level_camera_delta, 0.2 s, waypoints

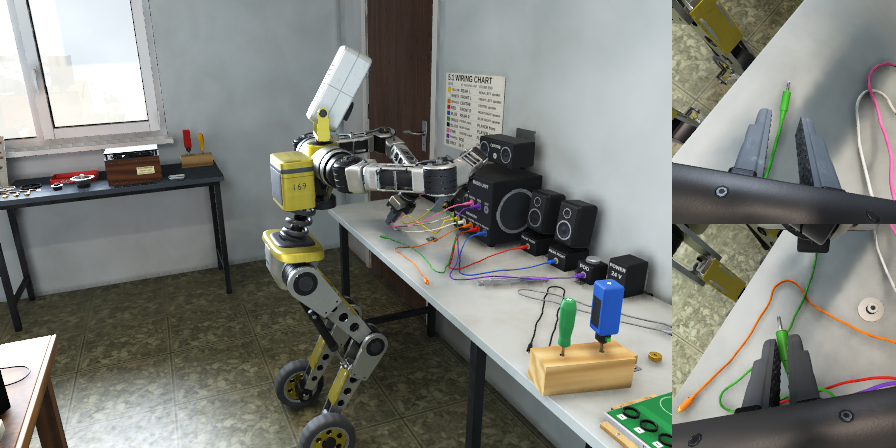R 311 525 1648, -50 82 28, 47 -1 88, 9. L 177 614 1804, -40 82 41, 72 0 70, 23. Base. Camera 698, -1 33 95, 100 4 0

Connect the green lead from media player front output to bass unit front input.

R506494490499497501491 L509503493500500499500 B500500500
